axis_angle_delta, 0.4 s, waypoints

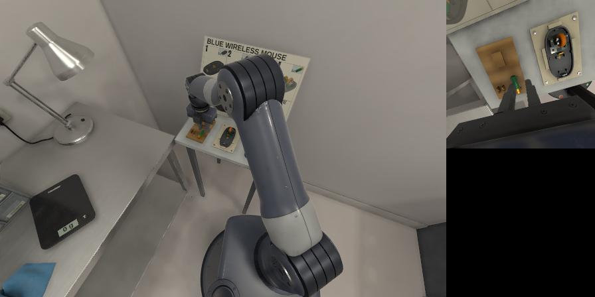R 497 340 906, 0 -1 -100, -24 -97 0, 23. Base. Camera 10 168 1533, 53 10 -84, 18 -98 0

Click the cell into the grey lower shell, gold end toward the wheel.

position: -0.5 1.7 -0.5; rotation: -0.10 -0.02 -0.99 0.4
base: 0.0 0.0 0.0
